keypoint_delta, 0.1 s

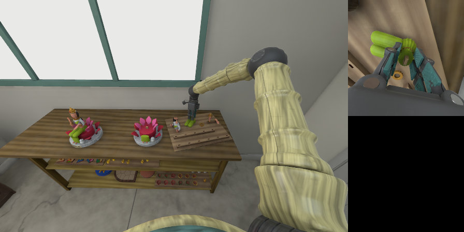R 147 642 818, 1 100 -1, 48 0 88, 30. Base. Head -19 38. Camera 703, 0 61 79, 100 0 0

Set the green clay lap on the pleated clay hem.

R499488499505499511493499491
